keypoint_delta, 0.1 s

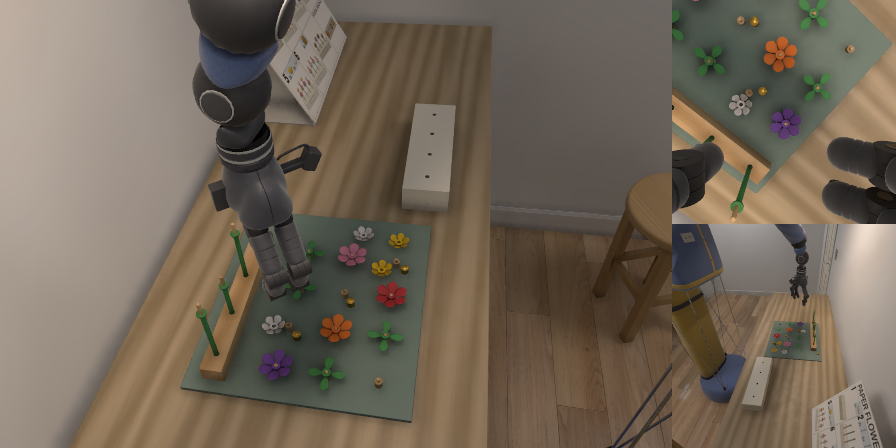R -118 573 500, 1 100 -1, 44 -1 -90, 67, tips 0 -53 177, 15 36 165, -15 36 165. Base. Camera 817, -4 71 70, 100 6 0

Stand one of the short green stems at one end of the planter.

R493507527498500480502500522t500511491i500493495m500493495
